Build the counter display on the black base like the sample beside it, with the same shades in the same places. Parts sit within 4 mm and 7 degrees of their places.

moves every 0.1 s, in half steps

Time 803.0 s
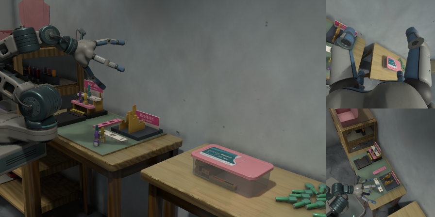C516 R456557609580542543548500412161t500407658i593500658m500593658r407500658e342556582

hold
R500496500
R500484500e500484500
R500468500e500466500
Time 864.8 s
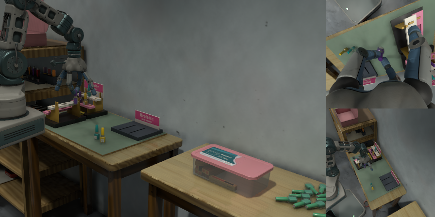C516 R402602683500600500535500594008t500487657i598500656m500513657r401500655e360499637

R444478590502562501500
R444478590502562501500
R443484587502562501500
R445494584502560501500
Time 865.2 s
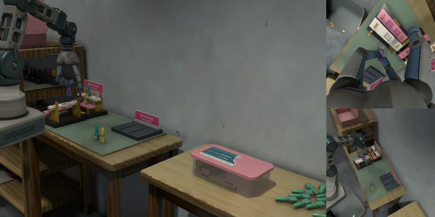C516 R389597702500600500573500569008t500487657i598500656m500513657r401500655e357501645

R452510576502554501500
R460530565502546501500e490528547
R470546547502534501500
R481554531500524500500
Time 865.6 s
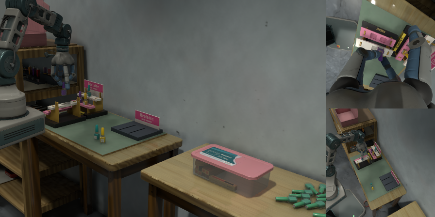C516 R380603715500600500591500541008t500487657i598500656m500513657r401500655e356507655

R490558518503514499500
R497556510503508499500
R496546503
R499534502
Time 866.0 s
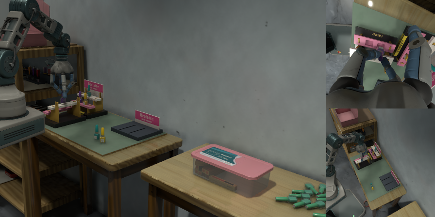C516 R378613718500600500594500534008t500487657i598500656m500513657r401500655e356511661

R500522500
R501512498
hold
hold
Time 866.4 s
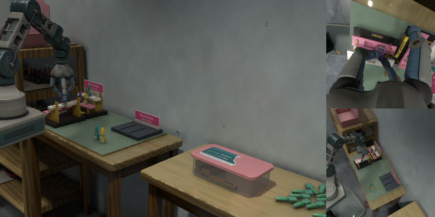C516 R378617718500600500594500534008t500487657i598500656m500513657r401500655e357512662

hold
R500500500
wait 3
R500500500
R502504501
R502508501500498500500
R500510500
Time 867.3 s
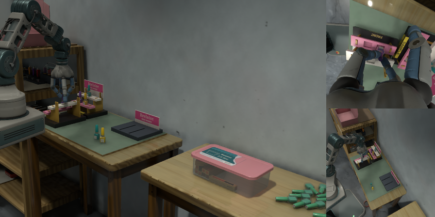C516 R379619718500600501594500535008t500487657i598500656m500513657r401500655e357512662

R498510499
R500510500
R500510500
R500510500
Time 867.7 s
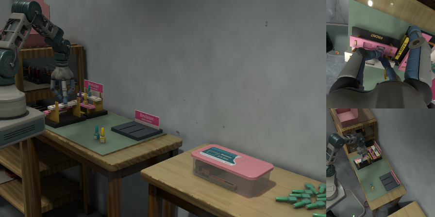C516 R378621718500600500594500535008t500487657i598500656m500513657r401500655e358513663

R500508500
R500506500
R500504500
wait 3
Rt500505498m500492496
Rt500499500m500500501
Rt500498500m500502500
Rt500496500m500504500
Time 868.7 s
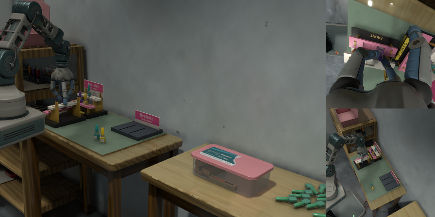C516 R378622718500600501594500535011t500485657i598500656m500515658r401500655e358514664

Rt500493500i508500496m500507499r493500496
Rt500493500i515500491m500508499r485500491
Rt500496500i518500489m500505500r482500489
Ri514500490r483500488
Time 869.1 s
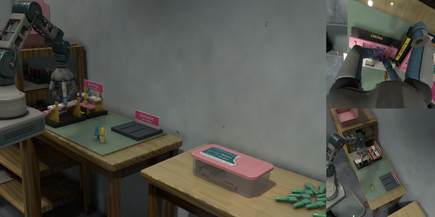C516 R378622718500600500594500535024t500478657i607500651m500521657r393500650e358514664

Ri512500491r488500491
Ri509500493r492500493
hold
Ri504500497
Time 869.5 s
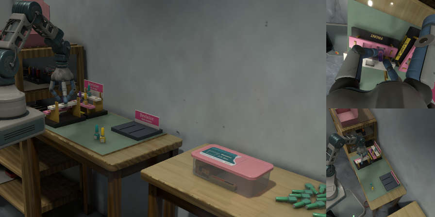C516 R378622718500600500594500535025t500478657i622500640m500522657r377500639e358514664

hold
R500496500r499500499
R501484498
R506470494500498500500
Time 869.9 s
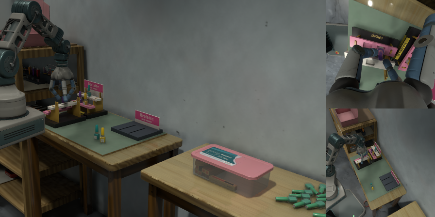C516 R378620718500600501594500535025t500478657i624500638m500522657r376500638e357513663

R522466473500488500500
R540470451500478500500
R555482432500472500500
R563494423500468500500
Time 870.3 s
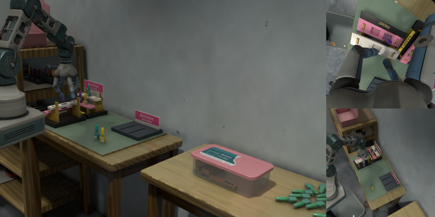C516 R387615707500600501587499550025t500478657i624500638m500522657r376500638e360508656

R567504416498464499500
R569506412498462499500
R569508410497462501500
R571508411499462502500e529494468
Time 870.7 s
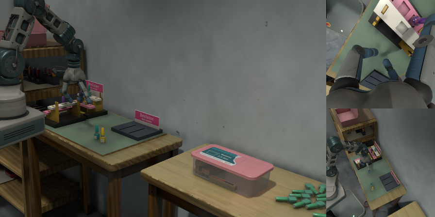C516 R402616689500600501570500572025t500478657i624500638m500522657r376500638e366504648

R570508413500462500500e530496471
R568508414498462499500
R570508413498462499500
R570508413498462499500
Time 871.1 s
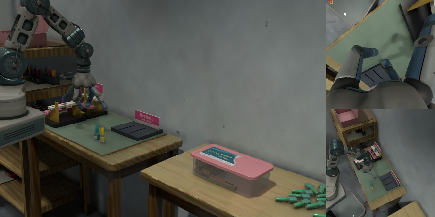C516 R417618671499600501547500588025t500478657i624500638m500522657r376500638e373503642

R569508412498462499500
R569508412498462499500
R570510413500462500500
R567510416500462500500
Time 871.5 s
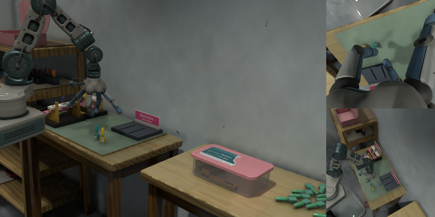C516 R432620653499600501521499598025t500478657i624500638m500522657r376500638e384502636

R560512423498466499500
R551514437498472499500
R535514457498482499500
R518512476500490500500
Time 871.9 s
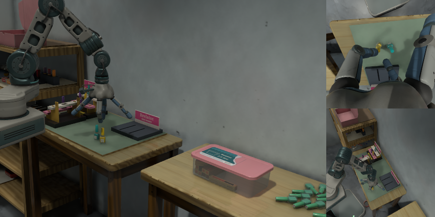C516 R441623641499600500503500600025t500478657i624500638m500522657r376500638e394504632

R508508490
R505504496
R503502499
hold
hold
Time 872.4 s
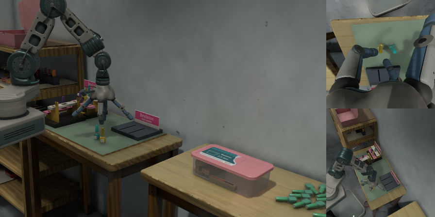C516 R442624640499600500502500600025t500478657i624500638m500522657r376500638e395504632

R500514500499498497500
R500528500
R500540500
R500544500500498500500
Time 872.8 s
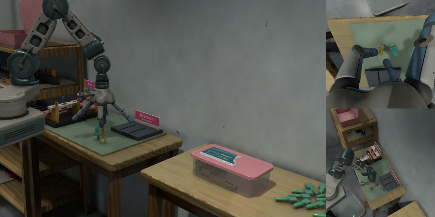C516 R442628640500600500501500600025t500478657i624500638m500522657r376500638e399506632

R500536500
R500524500
R500512500
hold
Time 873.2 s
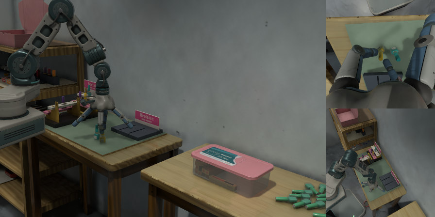C516 R442635640500600500501500600025t500478657i624500638m500522657r376500638e403509633

hold
R498500499
hold
R500500500
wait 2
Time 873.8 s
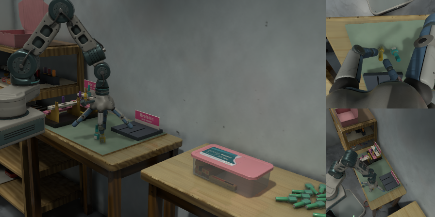C516 R442635640500600500501500600025t500478657i624500638m500522657r376500638e403509633

Rt500504500m500496500
hold
Rm500496500
Rt500504500m500495500
hold
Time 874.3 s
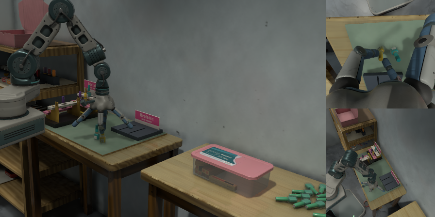C516 R442635640500600500501500600017t500482657i624500638m500518657r376500638e403509633

Rt500504500m500495500
Rt500504500m500495500
Rt500504500m500498500
Rt500502498m500495497r501500501
Rt500506496i497500503m500488493r504500503
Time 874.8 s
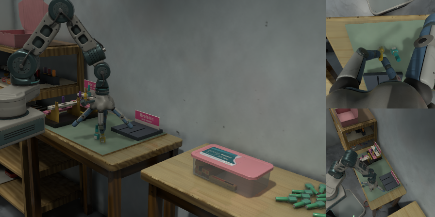C516 R442635640500600500501500600010t500486658i624500638m500515658r376500638e403509633

Rt500509494i493500506m500483490r506500505
Ri493500506r507500505
R500492500i493500506r507500505
R500476500i493500505r507500505
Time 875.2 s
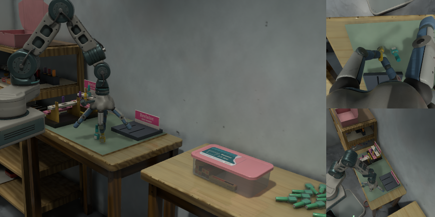C516 R442634640500600500501500600008t500487656i617500644m500513657r383500643e403509633

R499454502500502500500i493500505r506500504
R496436503500504500500i493500505r505500504
R492424507500508500500i493500505r505500503
R486420513500512500500i493500504r505500503
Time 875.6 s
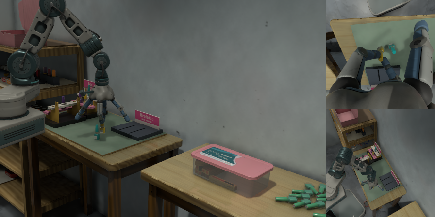C516 R441622641501600500504500600008t500487656i609500650m500513657r390500648e393503632

R478420524500520500500i497500502r505500504
R468422533500530500500
R454432546499542502500i498500501r504500503
R441446559501554503500i499500500r508500504
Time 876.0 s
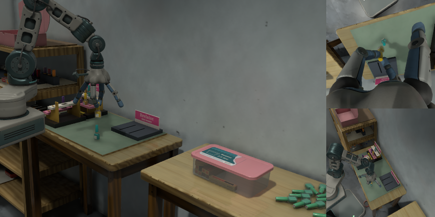C516 R434606647501600500525500597008t500487656i606500652m500513657r394500652e377498631

R430462569502562501500
R426476573500568500500i498500501r506500503
R423486574500572500500i496500502
R424490577502572501500
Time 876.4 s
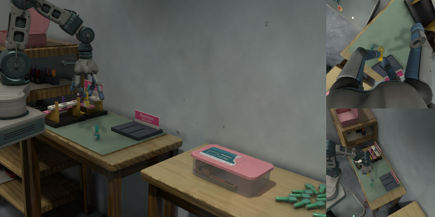C516 R421600660501600499562500578008t500487656i604500653m500513657r401500655e364497632

R424490577504572502500
R424488577502572501500i497500501
R422488576502572501500
R422488576502570501500i497500501
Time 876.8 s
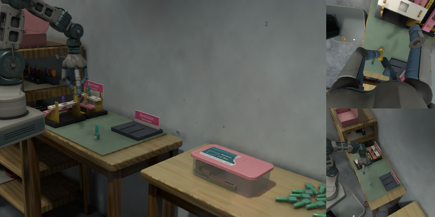C516 R405598676501600499593499537008t500487656i600500655m500513657r402500656e357498634

R425490575502570501500e471510520
R425490575502572501500
R423494574502572501500
R426500573502570501500
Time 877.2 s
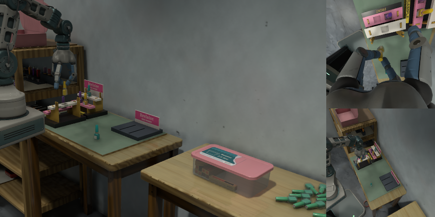C516 R386595694501600499598499480008t500487656i597500656m500513657r402500656e351500639

R433516568502564501500
R441534559502554501500
R455548544502542501500
R472558530503530499500
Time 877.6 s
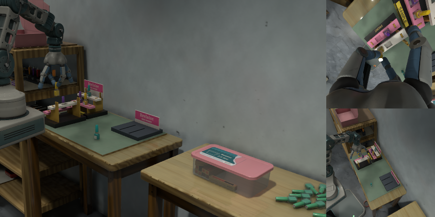C516 R373602706500600499582499443008t500487656i597500656m500513657r402500656e349504647

R483560518503518499500
R491560509502510501500
R495550504
R499538502
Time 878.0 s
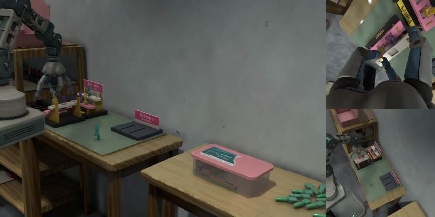C516 R371613709500600500577499436008t500487656i597500656m500513657r402500656e350508654

R500524500
R501512498
hold
hold
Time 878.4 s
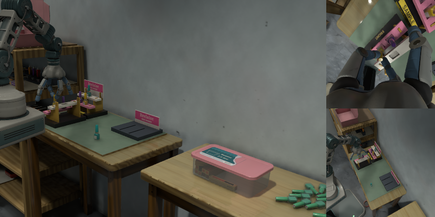C516 R370617709500600500577500436008t500487656i597500656m500513657r402500656e350509655

R502500501
hold
hold
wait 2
R500504500499498497500
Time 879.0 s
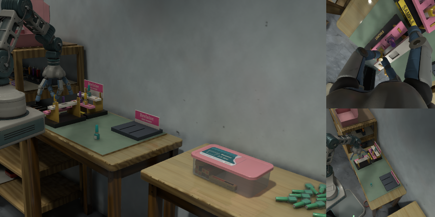C516 R371617709500600500577500436008t500487656i597500656m500513657r402500656e350509655

R500506500497496496500
R498508499
R501510498
R501512498
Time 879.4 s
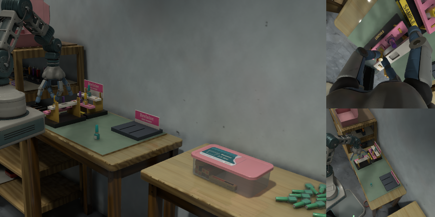C516 R371619709502600499578498437008t500487656i597500656m500513657r402500656e350509656

R500512500
R500510500
R500510500
R500508500
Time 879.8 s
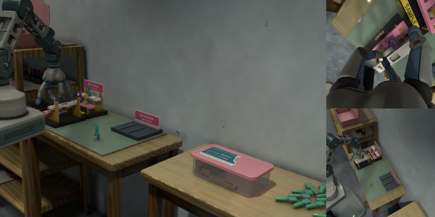C516 R371621709502600499578498437008t500487656i597500656m500513657r402500656e351510657

R500506500
hold
R500500500
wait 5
Rt500507497m500487493
Rt500503499m500494497
Rt500499500m500501500
Rt500497500m500503500
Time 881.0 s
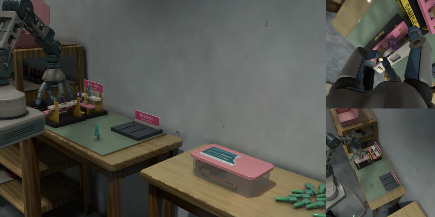C516 R371622709502600499578498437010t500485656i597500656m500515657r402500656e351510657

Rt500495500m500505500
Rt500493500i511500494m500507500r489500494
Rt500495501i515500492r485500491
Ri519500488r485500491
